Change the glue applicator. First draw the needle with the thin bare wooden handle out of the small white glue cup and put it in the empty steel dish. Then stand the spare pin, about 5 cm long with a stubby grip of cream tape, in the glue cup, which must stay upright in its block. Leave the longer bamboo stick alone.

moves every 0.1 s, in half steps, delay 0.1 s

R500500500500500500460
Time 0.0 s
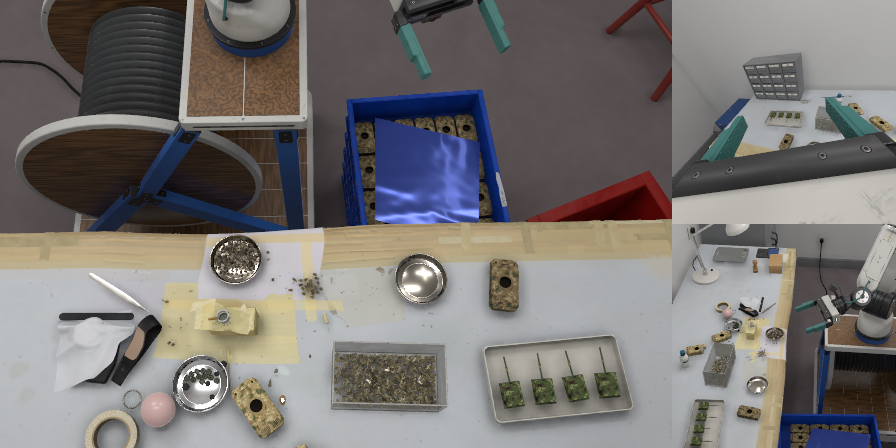C569 R545680378538522410408496461110

R492506494503502500460
R480518481506508502460
R463530467509514502500
R450542454514520501500
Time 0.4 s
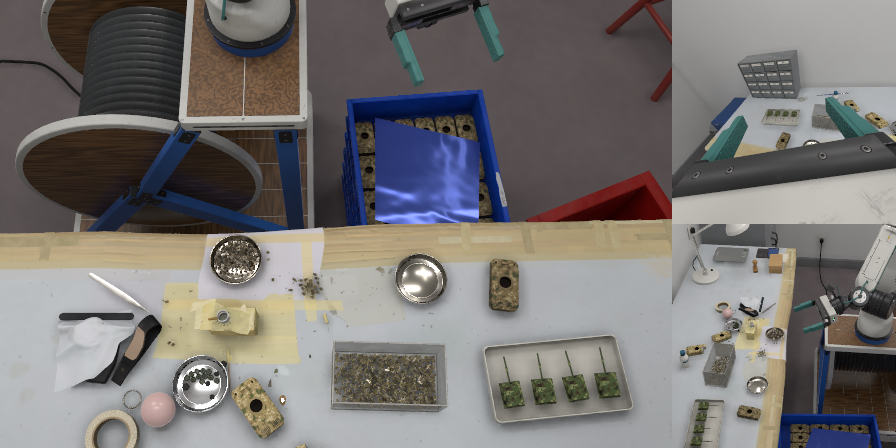C569 R542682375534525409407497464102

R439552448519524502460
R435558444520526501460
R429558442520528501480
R429558442521530499500
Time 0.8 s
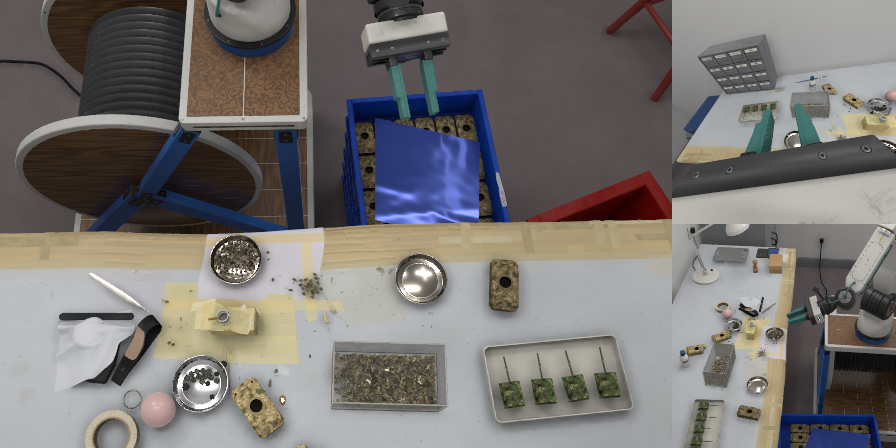C569 R529694363517538409402500481026

R429558445520530498500
R426558445520530498500
R425558449519530495500
R425558449519530495500
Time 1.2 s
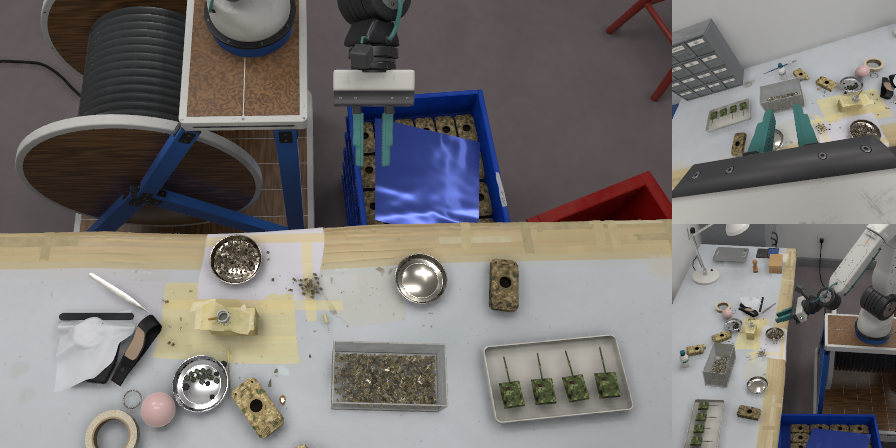C569 R513707351498551414400503504026

R424558451518530494500
R425558452518530494500
R424556454516530493500
R423558455515528491500
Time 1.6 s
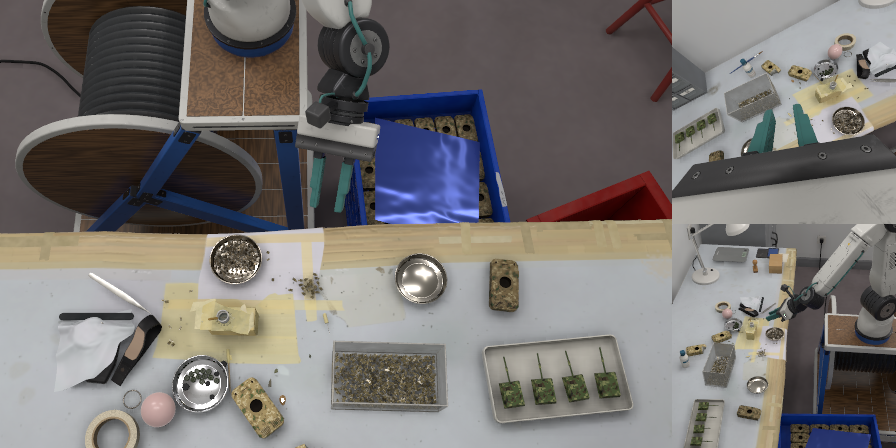C569 R496720340483563424404506526026

R423558458515528491500
R423556458513530490500
R424556461512530489500
R424556461512528489500
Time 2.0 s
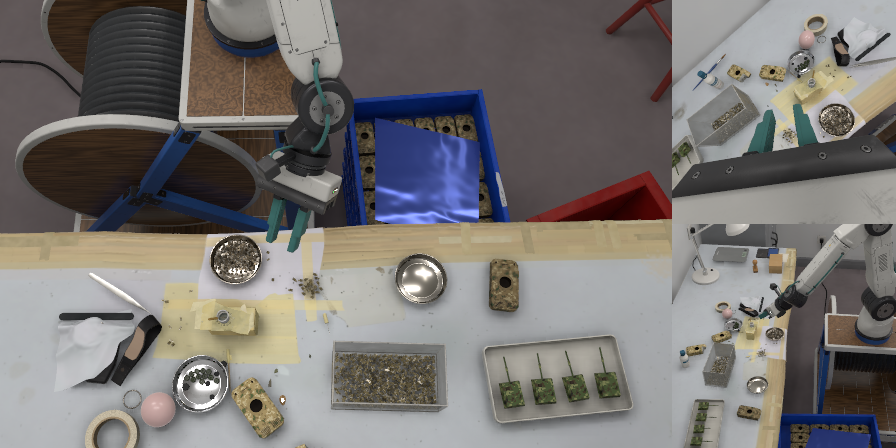C569 R479733330473572436412509548026

R427554463509526489500
R433548468506524489500
R445540473505520491500
R456532477504516493500
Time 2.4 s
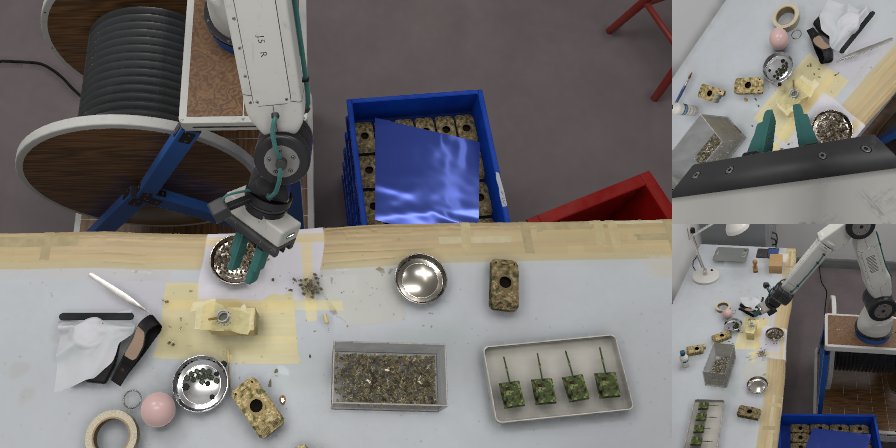C569 R463744322468579447424512564026

R469522488504512495500
R481512492503506497500
R489506494501504498500
R495504496
